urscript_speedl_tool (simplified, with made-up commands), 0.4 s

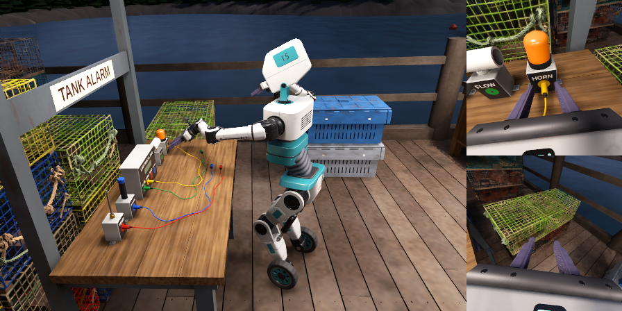R 143 644 2394, -57 58 59, 72 0 69, 50. L -440 858 1970, -83 56 4, 5 1 100, 54. Base. Camera 912, -2 43 90, 100 4 0

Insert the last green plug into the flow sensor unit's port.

right: speedl(in_tool([0.000, 0.000, 0.000, 0.00, 0.00, 0.00]), a=5)
right: rq_move(155)
left: speedl(in_tool([0.021, -0.006, -0.069, -0.10, -0.01, 0.05]), a=5)
left: rq_move(147)
set_base([0.000, 0.000, 0.000])
